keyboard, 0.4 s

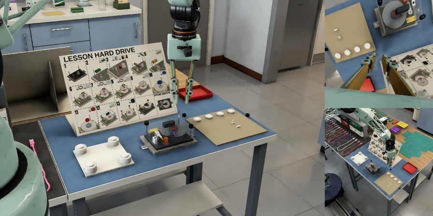R 79 576 1273, -1 100 -1, -100 -1 -1, 26. Base. Camera 665, 0 44 90, 100 0 0

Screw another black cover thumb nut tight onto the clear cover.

> d9 f26 w12 q11
